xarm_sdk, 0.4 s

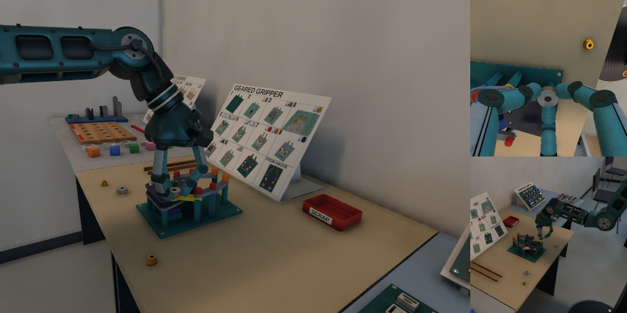R 488 -106 96, -1 0 -100, -81 59 1, 20, tips 0 -19 152, 16 9 152, -16 9 152. Base. Camera 203 -489 318, 73 61 -31, 66 -75 7
arm.set_servo_cartesian([488.0, -105.8, 95.8, 179.6, -0.1, -126.2])
arm.set_gripper_position(117)
arm.move_thumb(0.0, -19.3, 151.8)
arm.move_index(15.5, 9.0, 151.6)
arm.move_middle(-15.7, 9.1, 151.7)
base.move(0.0, 0.0, 0.0)

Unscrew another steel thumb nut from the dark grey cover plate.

arm.set_servo_cartesian([488.8, -131.6, 84.0, 179.8, -0.3, -143.2])
arm.set_gripper_position(32)
arm.move_thumb(0.0, -4.9, 144.8)
arm.move_index(-1.5, 2.0, 142.6)
arm.move_middle(3.2, 2.1, 141.7)
base.move(-0.1, 0.0, 0.0)
